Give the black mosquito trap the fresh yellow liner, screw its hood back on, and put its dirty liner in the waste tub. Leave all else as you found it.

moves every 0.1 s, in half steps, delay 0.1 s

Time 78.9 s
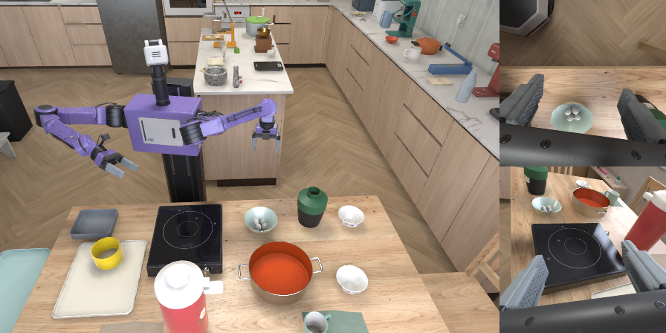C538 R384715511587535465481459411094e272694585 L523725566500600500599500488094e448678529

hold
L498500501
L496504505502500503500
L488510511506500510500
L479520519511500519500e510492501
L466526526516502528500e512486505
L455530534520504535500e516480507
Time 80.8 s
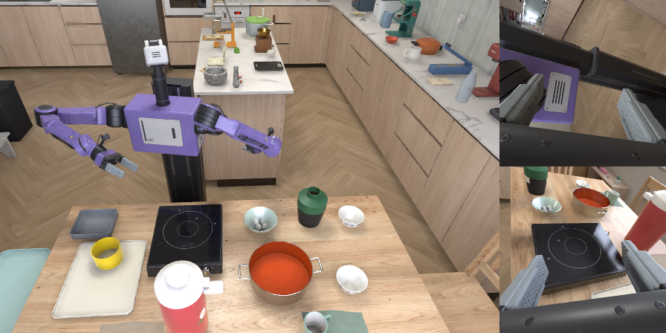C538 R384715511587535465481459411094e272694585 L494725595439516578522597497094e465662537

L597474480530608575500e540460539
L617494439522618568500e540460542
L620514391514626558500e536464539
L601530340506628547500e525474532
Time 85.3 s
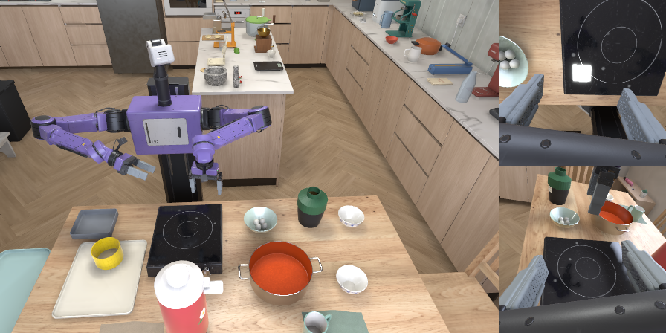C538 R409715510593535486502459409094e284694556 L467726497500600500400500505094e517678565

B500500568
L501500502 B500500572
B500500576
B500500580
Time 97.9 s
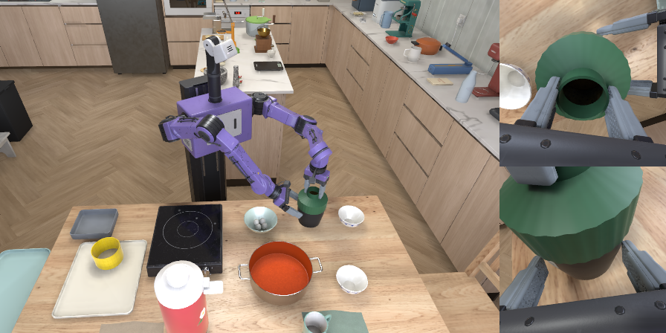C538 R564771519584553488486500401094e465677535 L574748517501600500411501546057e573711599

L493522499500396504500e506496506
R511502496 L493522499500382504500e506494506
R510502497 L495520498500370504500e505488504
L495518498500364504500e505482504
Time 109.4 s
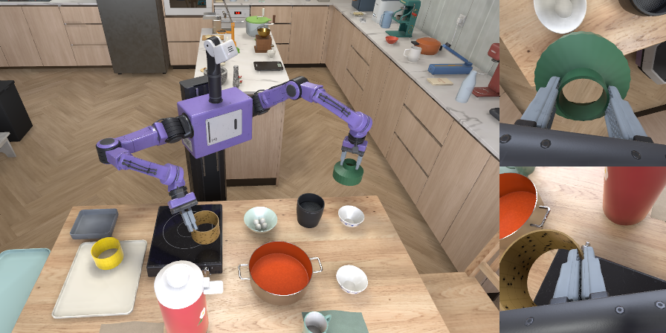C538 R447737452536570438415498448007e357707533 L615728543500600500411500545057e558664603

R359502444501528502500
R360502446499528503500
R360502446498528501500
R360502446498528501500
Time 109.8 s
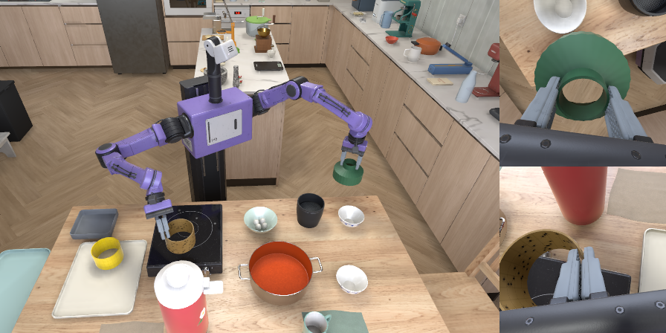C538 R424737443525570434407498462007e353717540 L615728543500600500411500545057e558664603

R358502447500528500500
R358502447501528502500
R358502447499528503500
R361504448499528503500
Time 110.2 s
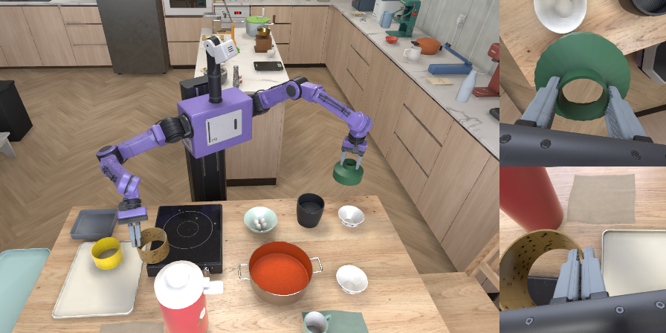C538 R400737433515570430403498477007e352720543 L615728543500600500411500545057e558664603

R361514449498528501500
R367528451498528501500
R376556455498526501500
R392582459499522503500
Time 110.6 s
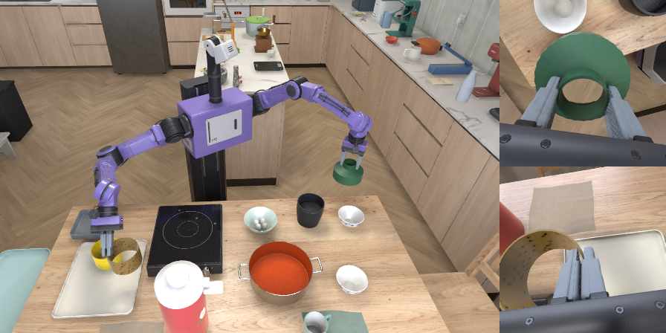C538 R377740425503570429400497493007e352720542 L615728543500600500411500545057e558664603

R420604472501516502500e502500499
R448618481501510502500e503500496
R473616492e502502499
R489608497498502501500
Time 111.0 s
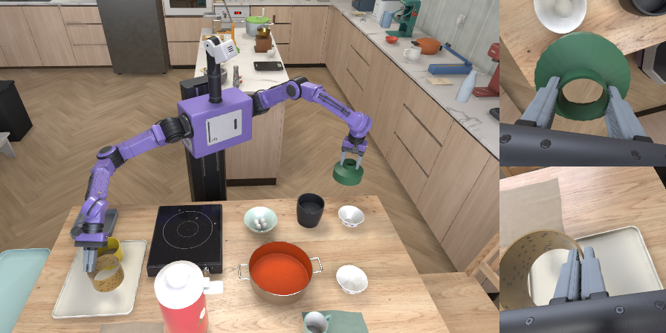C538 R364757420496570429400497502007e352720542 L615728543500600500411500545057e558664603

R498584501
R500560500
R501532502
hold
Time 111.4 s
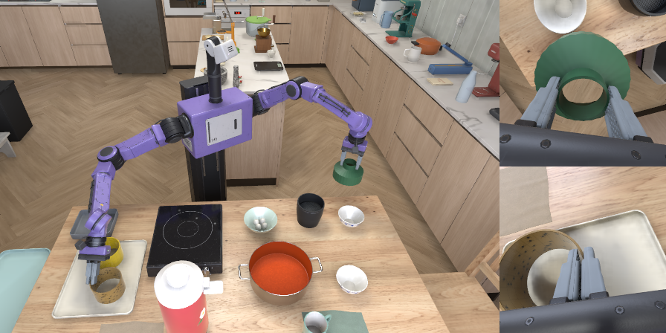C538 R363771419495570428400496503007e353721541 L615728543500600500411500545057e558664603

hold
hold
hold
R500500500500500500530
hold
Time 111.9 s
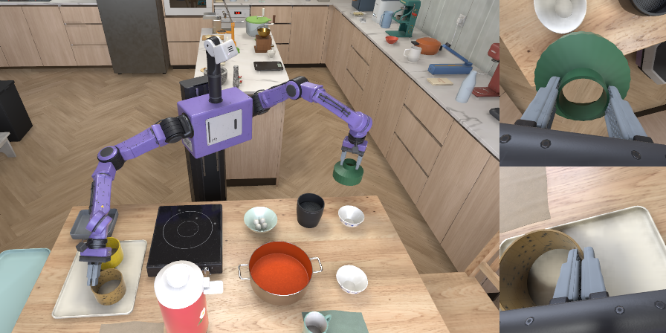C538 R363772420495570428400496503007e353721541 L615728543500600500411500545057e558664603

hold
hold
R500486500
R500458500
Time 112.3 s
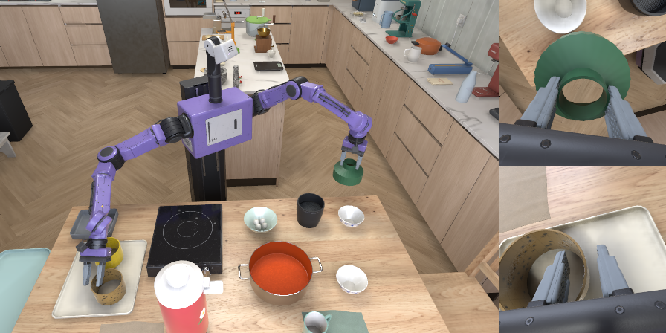C538 R363772420495570428400496503037e353721541 L615728543500600500411500545057e558664603

R496436514502502499500
R488430544503508498500
R478444579507514496500
R467466608510520497500
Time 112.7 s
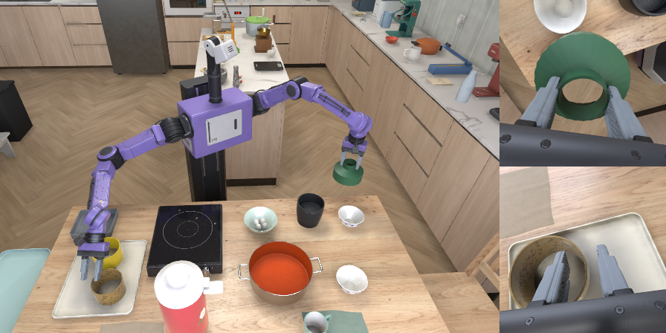C538 R362763423494571429400497505037e351724547 L616728543500600500411500545057e558664603

R459482624510522497500
R456492630510524497500
R457496632511524496500
R459498631511524496500
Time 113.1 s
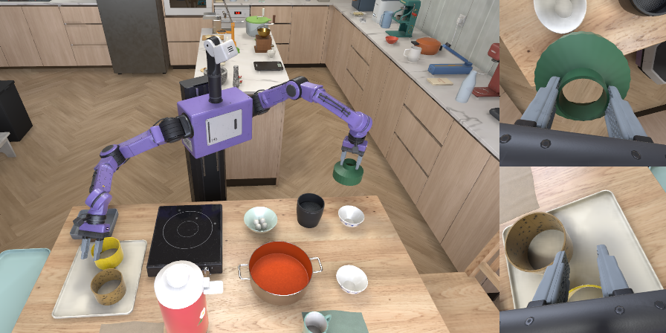C538 R356759444488574434402499517037e347732564 L615728543500600500411500545057e558664603

R463500622511522496500
R470500602510520497500
R479500574508514498500
R489500541
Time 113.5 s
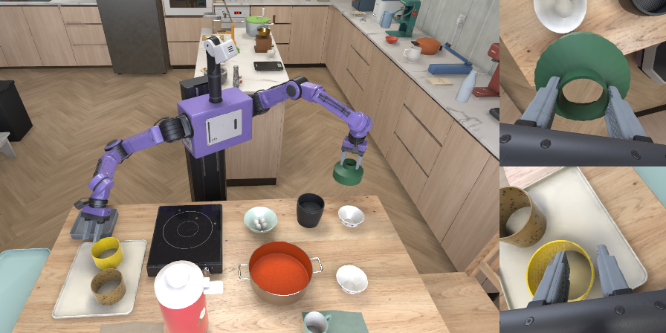C538 R350759463481578440404500529037e346734578 L615728543500600500411500545057e558664603

hold
hold
hold
hold
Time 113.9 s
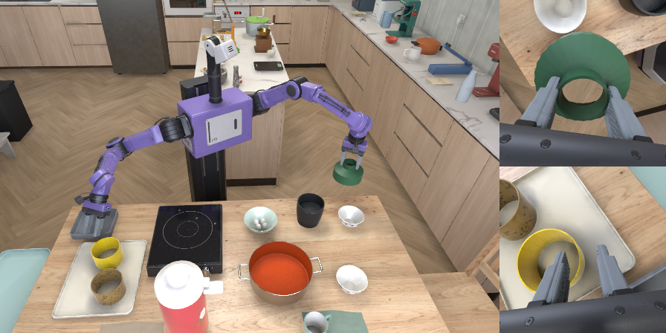C538 R349759467480579442405499531037e346733580 L615728543500600500411500545057e558664603

R502520487
R503540473
R503558469499502498500
R503560473
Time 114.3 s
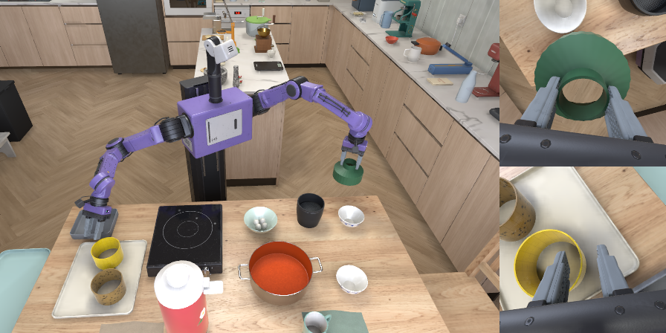C538 R349764463480579442405500531037e347734577 L616728543500600500411500545057e558664603

R501554486
R502544495
R500528500
hold
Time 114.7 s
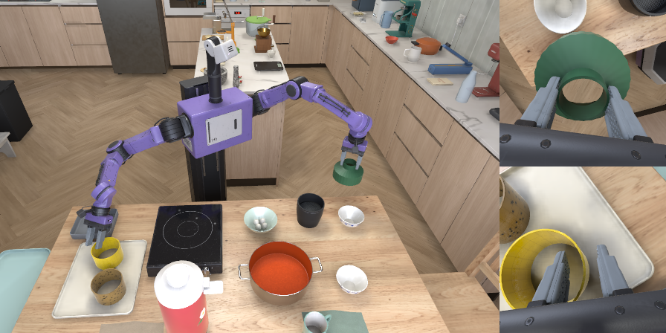C538 R349772462480579442405500532037e348737576 L615728543500600500411500545057e558664603

hold
hold
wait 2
R500500500500500500464
hold
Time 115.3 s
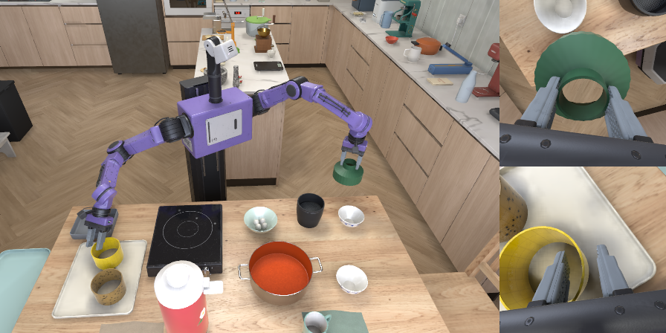C538 R349773462480579442405500532025e348737576 L615728543500600500411500545057e558664603

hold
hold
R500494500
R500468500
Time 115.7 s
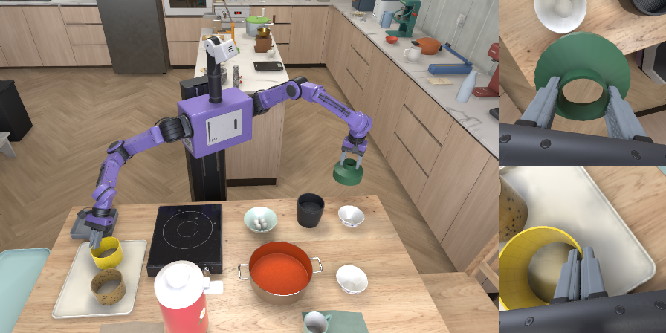C538 R349773462480579442405500532006e348737576 L615728543500600500411500545057e558664603

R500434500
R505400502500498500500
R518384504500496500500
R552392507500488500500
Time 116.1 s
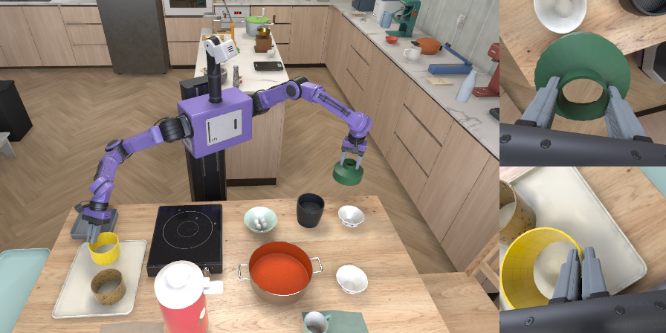C538 R350759462481579442405500531009e346733575 L615728543500600500411500545057e558664603

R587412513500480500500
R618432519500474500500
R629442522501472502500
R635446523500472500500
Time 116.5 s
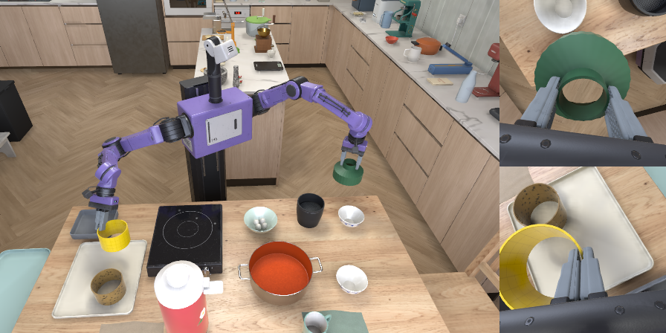C538 R367745464488579440402500519005e345728572 L615728543500600500411500545057e558664603

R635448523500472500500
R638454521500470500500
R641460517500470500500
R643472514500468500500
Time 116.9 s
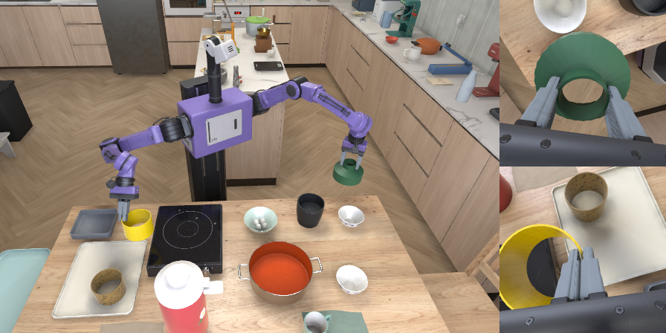C538 R390737468498579438400499502005e345725565 L615728543500600500411500545057e558664603

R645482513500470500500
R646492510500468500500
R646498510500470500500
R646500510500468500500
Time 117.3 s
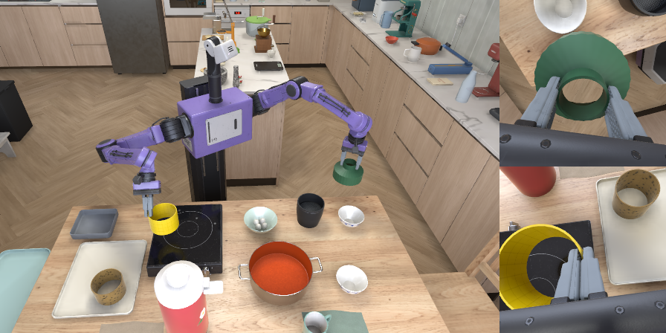C538 R415735470509579439401499484005e347719552 L615728543500600500411500545057e558664603

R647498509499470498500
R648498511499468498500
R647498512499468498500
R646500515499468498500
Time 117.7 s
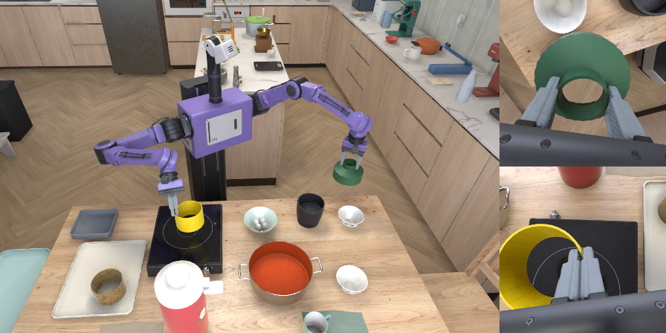C538 R440735472519579442406498467005e354709537 L615728543500600500411500545057e558664603

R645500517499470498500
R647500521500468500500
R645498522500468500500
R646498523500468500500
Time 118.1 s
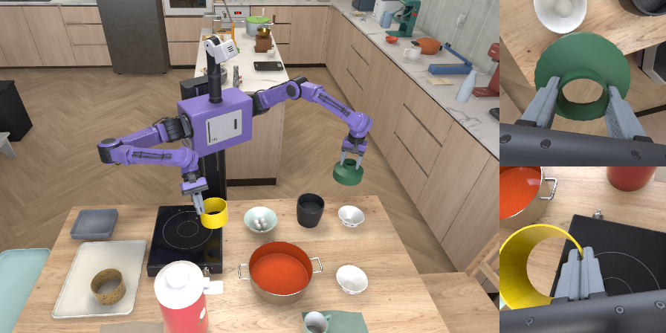C538 R464735475529579446413498450005e367697524 L615728543500600500411500545057e558664603

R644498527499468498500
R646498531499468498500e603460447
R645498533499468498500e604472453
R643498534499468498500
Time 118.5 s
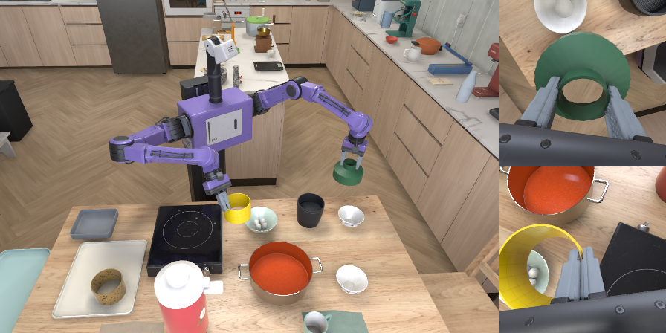C538 R489735480538579452424497435005e384689514 L615728543500600500411500545057e558664603

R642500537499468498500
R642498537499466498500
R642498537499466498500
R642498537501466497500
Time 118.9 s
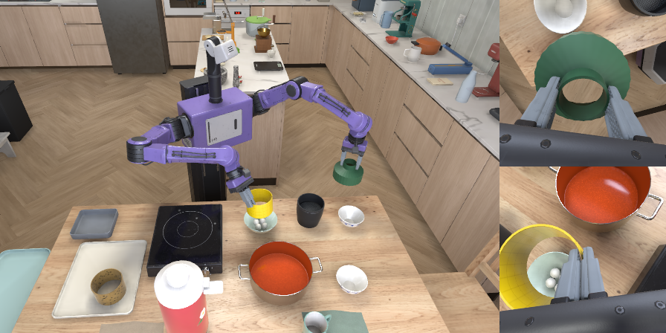C538 R513735487546579460438497422005e404686509 L616728543500600500411500545057e558664603

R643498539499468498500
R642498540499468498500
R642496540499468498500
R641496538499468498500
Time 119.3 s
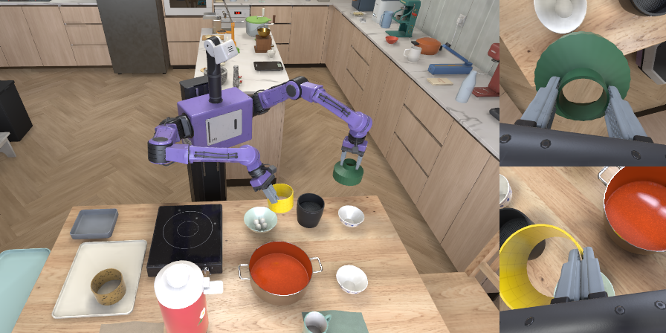C538 R537735494553579469453497412005e424686509 L616728543500600500411500545057e558664603

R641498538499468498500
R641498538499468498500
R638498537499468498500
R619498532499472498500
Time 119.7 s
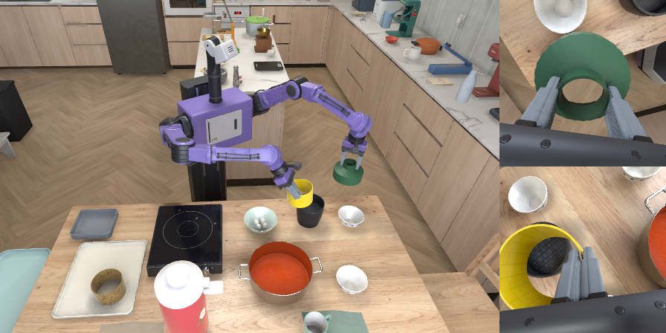C538 R560735501557580480471497404005e445690515 L616728543500600500411500545057e558664603

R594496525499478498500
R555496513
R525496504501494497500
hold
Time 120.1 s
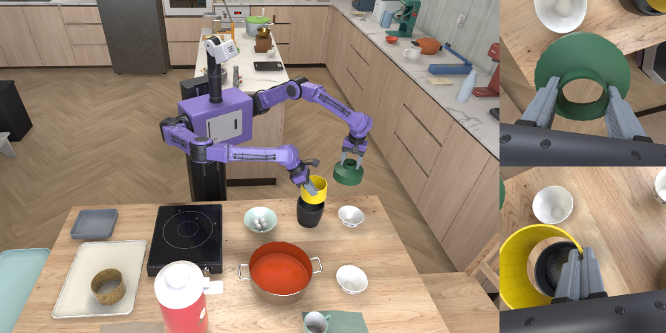C538 R573735504559580486481497402005e457693521 L616728543500600500411500545057e558664603

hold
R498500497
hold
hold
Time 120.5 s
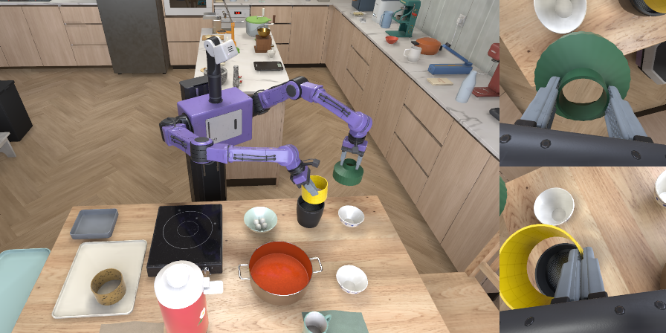C538 R573735504559579486481497402005e457693521 L616728543500600500411500545057e558664603

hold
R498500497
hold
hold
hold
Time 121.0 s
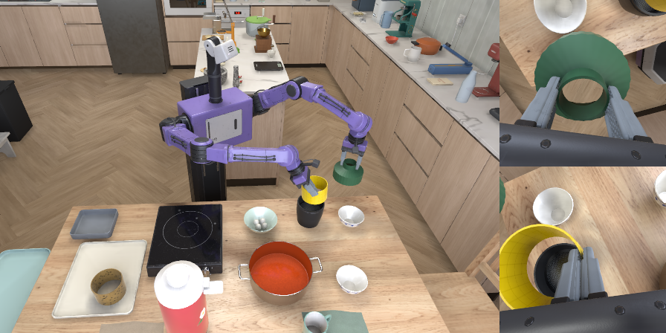C538 R573735504559579486481497402005e457693521 L616728543500600500411500545057e558664603

R498518501500500509500
R496536500503500517500
R496550500502500520500
R497548499502500515500
R498544501
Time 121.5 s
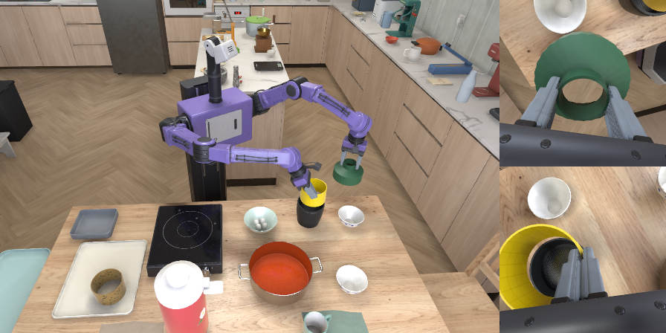C538 R572741503553584487481497402005e461695524 L616728543500600500411500545057e558664603

R497542499
R498550501
R498560501
R500558500
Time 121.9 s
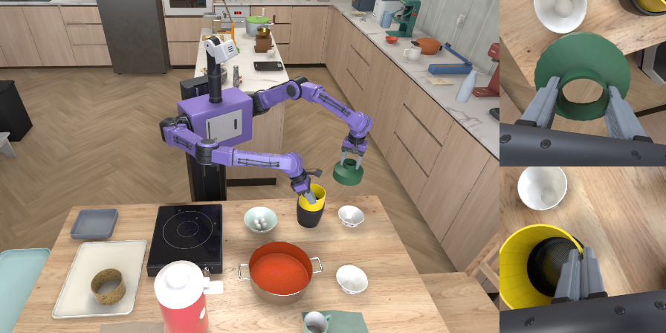C538 R572749503551585487481496402005e461699523 L615728543500600500411500545057e558664603

R500548500
R500526500
hold
hold
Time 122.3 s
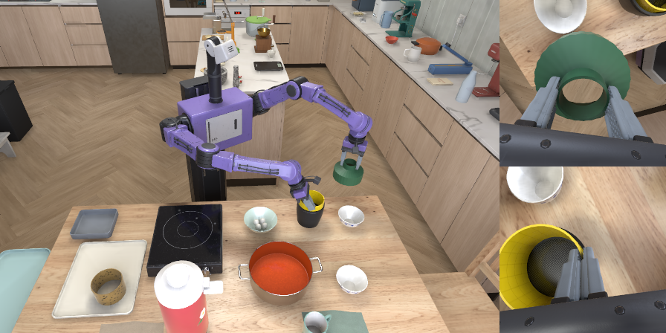C538 R572756503551585487481497402005e461702523 L616728543500600500411500545057e558664603

hold
R500502500500500500540
R500502500500500500540
R500502500500500500540
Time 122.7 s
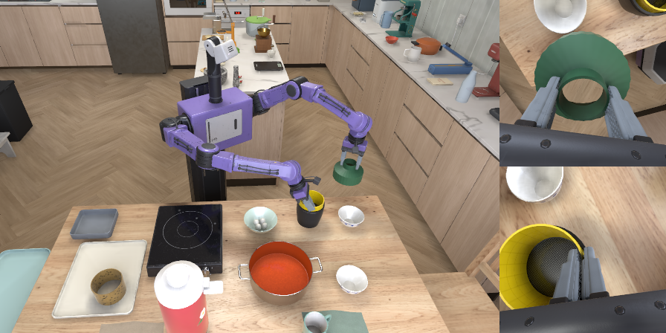C538 R572757503551585487481497402038e461702523 L616728543500600500411500545057e558664603

R500498500500500500540
R500498500500500500540
R500498500500500500540
R500500500500500500540
R500500500500500500540
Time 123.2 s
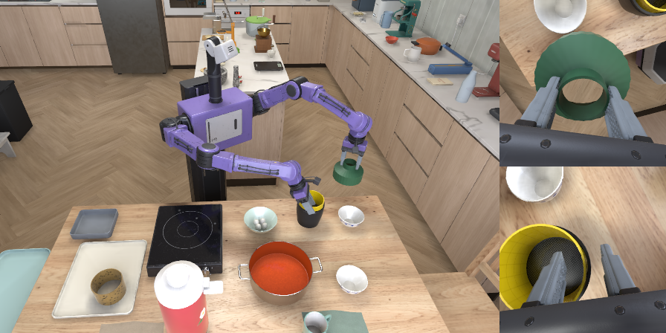C538 R572757503550585487481497402066e462702523 L616728543500600500411500545057e558664603

R498500501500500500528
hold
R497494499
R489470501
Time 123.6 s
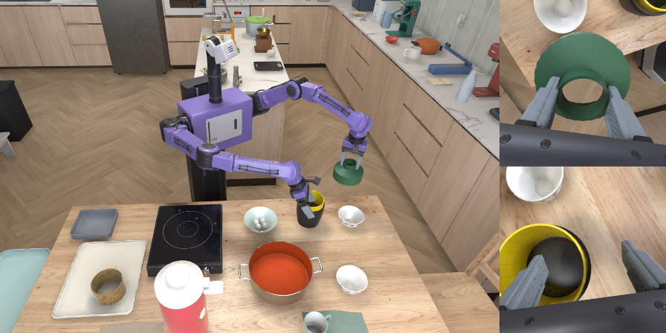C538 R572757504550585487481497402094e461702523 L616728543500600500411500545057e558664603

R475448509498500497500
R447450528499500489500
R421472547498500480500
R403496564499498473500
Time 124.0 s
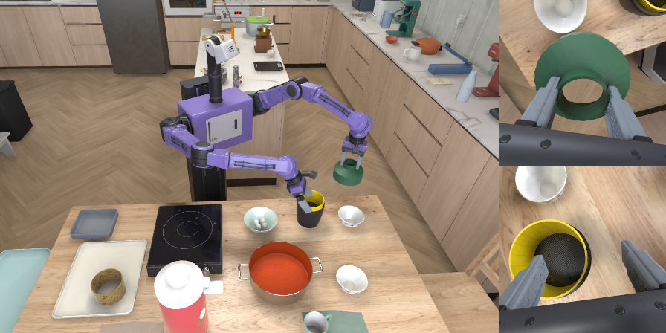C538 R565749507555583486481496402094e451696517 L616728543500600500411500545057e558664603

R398514571499496469500 L494498497
R412536568497496465500e382532454 L472502483500494500500
R432560559496496461500 L445504467500488500500
R470586537497496458500 L412506446500482500500
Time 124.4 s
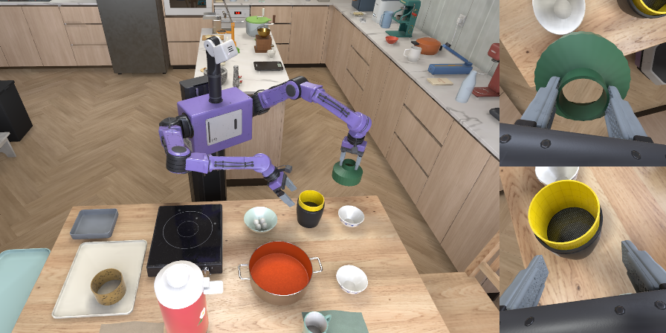C538 R550754518570570485482498402094e431700508 L612728541500600500409500542057e556663602

R501600518497496458500 L392506434500478500500
R529592502499496469500 L384508428500476500500
R540568498498496480500 L383510430499474503500
R535536497 L383512430499478503500
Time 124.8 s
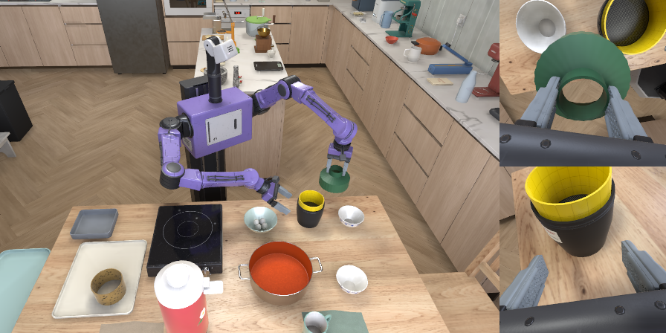C538 R552769520583554486484500401094e428718508 L593730529501600500405500530057e545661597

L385514434498482501500
L400514441500488500500
R499500498 L422512454
L452508472
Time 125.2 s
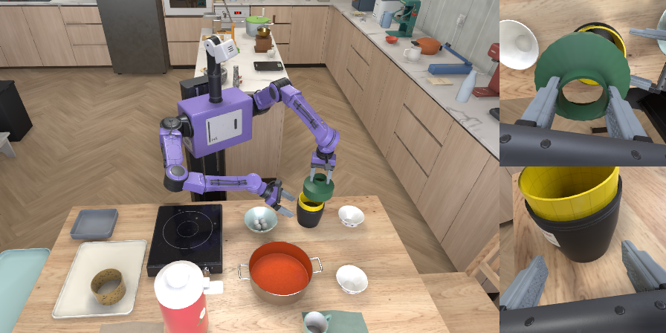C538 R554771519584553487484500401094e430720508 L576732518500600500402500521057e537662591

hold
hold
hold
hold
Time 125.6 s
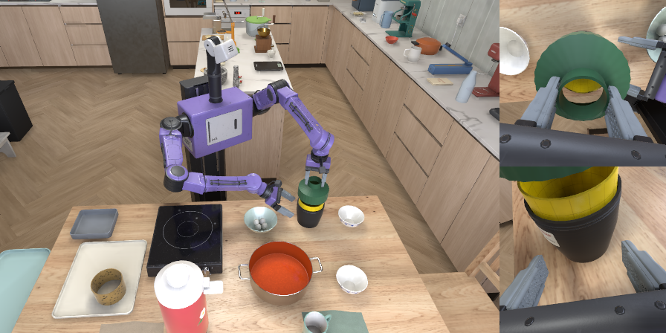C538 R554771519584553487484500401094e430720508 L573733517500600500402500521057e535662591

R512500498 L499518498
R525498495 L501540497
R532498496 L501558497
R530498497 L502558499
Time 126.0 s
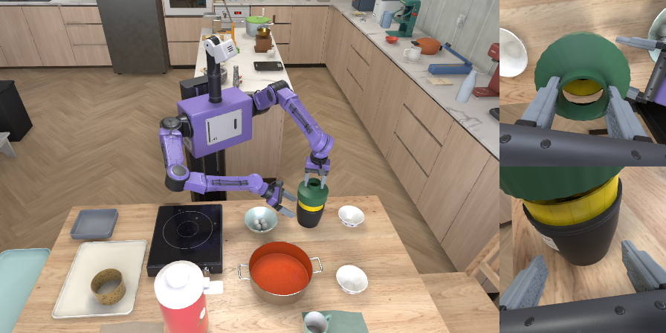C538 R558771519584553487484500401094e432719509 L573738517500600500402500521057e536664589

R526500497 L500548500
R521498497 L498540501
R515498498 L498530501
L500526500
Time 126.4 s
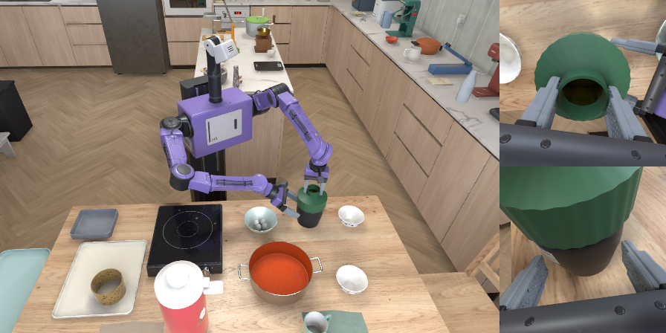C538 R561771518584553487484500401094e436719510 L573745517499600500402499521057e536666588

R503502498 L502526499
hold
hold
hold
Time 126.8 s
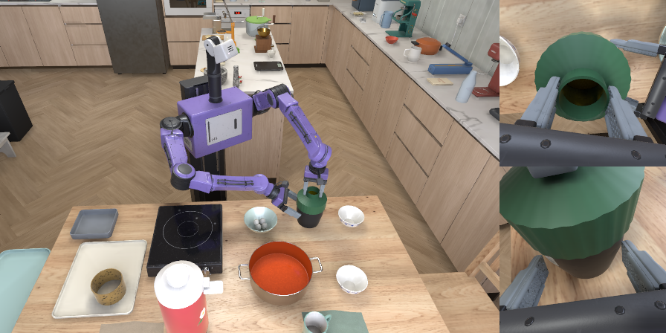C538 R562771518584553486484500401094e436719510 L573747517500600499402500521057e536667588

hold
R505500497 L500506500503522501500
R510500497 L500508500502548499500
R510500497 L502508499502586499500
L502508499502614499500
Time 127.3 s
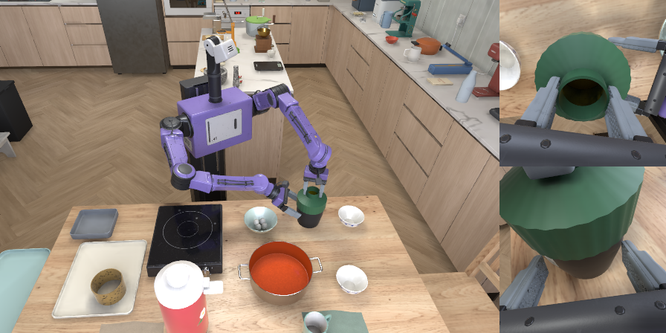C538 R562771518584553486484500401094e437719510 L573747517500600499407501536057e537666588

L502508499502632499500
L502508499502638499500
L501508497502640499500e537508513
L501508497499640498500
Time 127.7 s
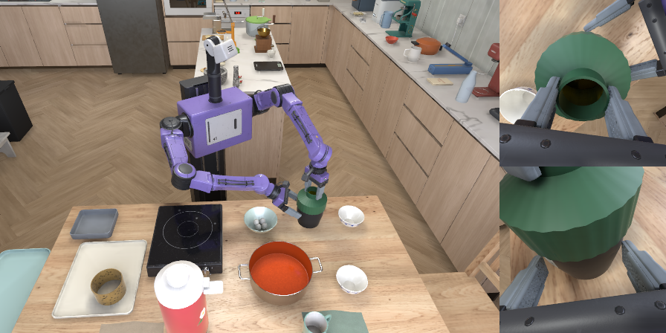C538 R563771518584553486484500401094e437719510 L574747516500600500456500590057e543667590

L499508498499640498500
L498508497500640500500
L498508497500640500500
L498506497500640500500
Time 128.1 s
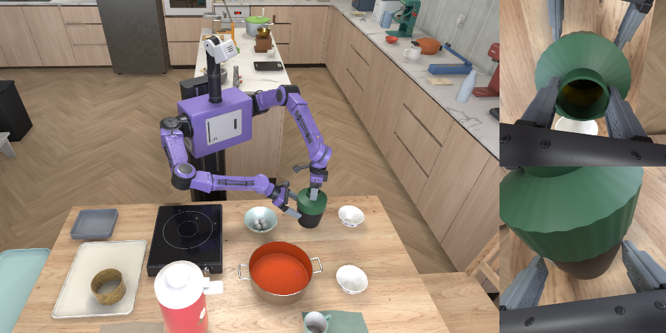C538 R563771518584553486484500401094e437719510 L574748516500600500536500593057e548668592

L498506497500638500500
L498506497500638500500
L498506497500640500500
L497508499498640501500e538518515
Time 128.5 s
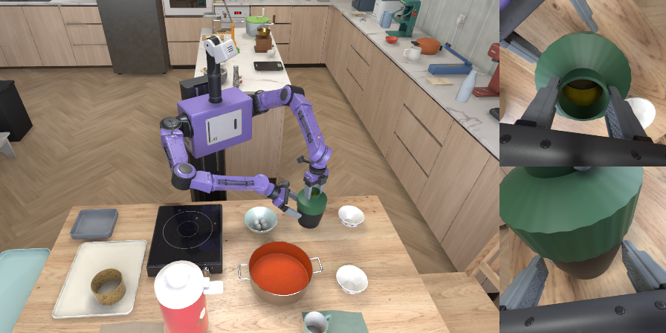C538 R563771518583553486483500401094e437719510 L573748516500600501592499538057e553670594

L497506499498640501500e538520515
L497508499498640501500
L497508499500640500500
R505502502 L497508499500640500500
